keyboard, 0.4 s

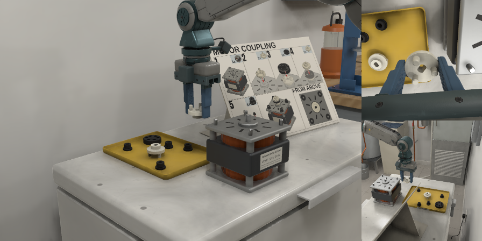R 35 281 1018, 1 100 1, 66 0 -75, 46. Camera 423, -1 29 96, 100 2 0

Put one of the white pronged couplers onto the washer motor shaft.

> d13 r21 s8 i1 e29 x10
